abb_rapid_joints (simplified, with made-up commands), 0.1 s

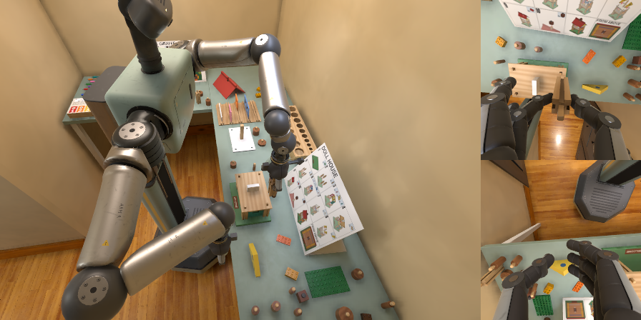R joints 91 87 -110 138 -77 -14 35, 297 -373 189, 0 0 -100, -25 97 0, 20, tips 0 -20 145, 23 18 146, 0 18 147, -23 18 146. L joints 109 -12 -108 81 -71 22 -72, 471 -134 297, 0 1 -100, 26 -97 -1, 19, tips 0 20 144, 23 -77 145, 0 -17 146, -23 -77 146. Torso joints 843. Base. Camera 375 -631 1035, -4 63 -78, 100 10 2
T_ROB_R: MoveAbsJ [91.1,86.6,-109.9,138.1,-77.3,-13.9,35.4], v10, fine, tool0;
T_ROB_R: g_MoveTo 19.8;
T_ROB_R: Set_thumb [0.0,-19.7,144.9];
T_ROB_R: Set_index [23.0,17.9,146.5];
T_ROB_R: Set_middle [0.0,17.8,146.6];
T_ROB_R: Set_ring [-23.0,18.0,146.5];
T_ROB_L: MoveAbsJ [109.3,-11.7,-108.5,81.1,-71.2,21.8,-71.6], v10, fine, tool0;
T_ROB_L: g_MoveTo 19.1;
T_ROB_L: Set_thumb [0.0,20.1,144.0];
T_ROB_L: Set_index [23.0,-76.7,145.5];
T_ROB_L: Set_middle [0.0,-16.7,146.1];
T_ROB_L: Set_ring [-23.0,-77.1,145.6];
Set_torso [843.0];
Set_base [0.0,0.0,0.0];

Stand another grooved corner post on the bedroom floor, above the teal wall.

T_ROB_R: MoveAbsJ [91.1,86.7,-109.9,137.9,-77.2,-13.9,35.0], v30, fine, tool0;
T_ROB_R: g_MoveTo 20.6;
T_ROB_R: Set_thumb [0.0,-20.3,144.3];
T_ROB_R: Set_index [23.0,17.7,146.5];
T_ROB_R: Set_middle [0.0,18.4,146.6];
T_ROB_R: Set_ring [-23.0,17.4,146.4];
T_ROB_L: MoveAbsJ [108.7,-12.0,-108.9,80.8,-70.9,21.3,-71.5], v30, fine, tool0;
T_ROB_L: g_MoveTo 3.9;
T_ROB_L: Set_thumb [0.0,9.3,139.9];
T_ROB_L: Set_index [23.0,-77.0,145.9];
T_ROB_L: Set_middle [0.0,1.6,138.8];
T_ROB_L: Set_ring [-23.0,-76.4,145.5];
Set_base [-0.1,0.4,0.0];
